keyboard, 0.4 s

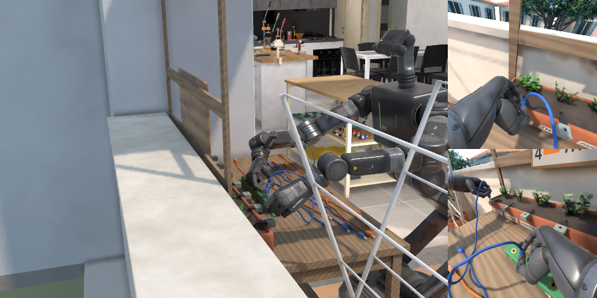R 135 623 1623, 44 73 -53, -77 -1 -64, 3, tips 17 34 106, 18 58 108, 7 46 62, -10 43 55, -22 43 50. L 108 561 1312, -55 72 41, 64 4 77, 2, tips 19 -34 106, 18 -57 108, 7 -45 63, -10 -43 56, -22 -41 51. Base. Camera 685, -1 27 96, 100 4 0

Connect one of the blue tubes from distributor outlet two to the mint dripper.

R> f8 s1 x3 L> a1 f9 j1 x2
